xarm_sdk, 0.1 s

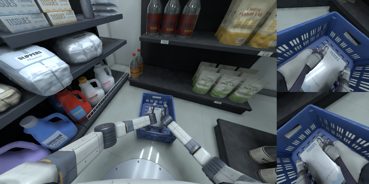R 584 -172 91, 49 57 -66, 35 -82 -45, 30, tips 69 87 87, 31 127 112, 7 137 117, -21 130 111, -45 108 97. L 586 -159 90, 30 -69 -66, -59 -67 45, 29, tips 68 -88 86, 32 -126 113, 6 -137 117, -21 -129 111, -44 -109 97. Base. Head 0 45. Camera 130 0 844, 71 0 -71, 0 -100 0
right.set_servo_cartesian([583.6, -172.3, 91.4, -145.6, -37.3, 0.5])
right.set_gripper_position(263)
right.move_thumb(68.6, 87.5, 86.7)
right.move_index(31.3, 127.3, 112.5)
right.move_middle(6.6, 137.0, 116.9)
right.move_ring(-21.1, 129.5, 111.1)
right.move_little(-44.8, 107.9, 97.3)
left.set_servo_cartesian([586.3, -158.6, 89.8, 145.5, -37.4, -18.4])
left.set_gripper_position(256)
left.move_thumb(68.1, -88.0, 86.3)
left.move_index(32.0, -126.3, 113.2)
left.move_middle(6.3, -137.4, 116.9)
left.move_ring(-20.8, -129.3, 111.5)
left.move_little(-44.3, -109.0, 97.3)
base.move(0.0, 0.0, 0.0)
head.move(0.0, 45.0)

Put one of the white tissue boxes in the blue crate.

right.set_servo_cartesian([583.9, -164.7, 89.7, -142.9, -37.8, -1.1])
right.set_gripper_position(251)
right.move_thumb(68.6, 88.1, 86.1)
right.move_index(32.5, 130.8, 109.5)
right.move_middle(6.4, 135.0, 118.8)
right.move_ring(-20.9, 130.2, 111.5)
right.move_little(-43.9, 99.9, 102.4)
left.set_servo_cartesian([583.3, -167.0, 89.0, 143.0, -37.8, -16.9])
left.set_gripper_position(248)
left.move_thumb(67.5, -88.4, 86.1)
left.move_index(32.0, -129.3, 109.1)
left.move_middle(6.2, -136.1, 117.8)
left.move_ring(-20.5, -129.1, 111.6)
left.move_little(-42.6, -98.4, 103.6)
base.move(0.1, 0.0, 0.0)
head.move(0.1, 45.0)
